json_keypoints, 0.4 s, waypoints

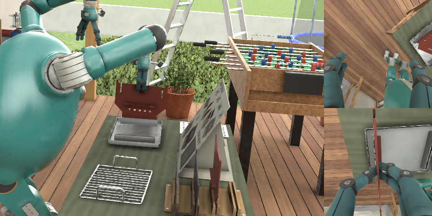R 484 100 174, -3 1 -100, -49 -87 0, 0, tips 0 -8 145, 12 6 147, -12 6 146. L 348 390 335, 0 0 -100, 26 -97 0, 126, tips 0 75 145, 12 -74 147, -12 -74 147. Base. Camera -411 -1728 708, 46 84 -29, 88 -46 7
{"right": {"points": [486.6, 98.5, 293.7, 488.5, 109.0, 173.8, 478.6, 91.6, 173.8], "thumb": [0.0, -7.8, 145.0], "index": [11.5, 6.0, 146.6], "middle": [-11.5, 6.1, 146.5]}, "left": {"points": [348.8, 389.5, 455.1, 367.2, 319.3, 334.8, 329.7, 460.5, 335.4], "thumb": [0.0, 75.1, 145.4], "index": [11.5, -74.0, 146.6], "middle": [-11.5, -74.0, 146.6]}, "base": [0.0, 0.0, 0.000]}

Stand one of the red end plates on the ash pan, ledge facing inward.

{"right": {"points": [480.6, 103.4, 287.7, 485.4, 111.9, 167.7, 475.5, 94.5, 167.7], "thumb": [0.0, 16.3, 130.8], "index": [11.5, -14.6, 135.6], "middle": [-11.5, -13.8, 135.6]}, "left": {"points": [348.5, 389.0, 455.2, 367.0, 318.9, 334.8, 329.4, 460.1, 335.5]}, "base": [-0.7, -0.4, 0.000]}
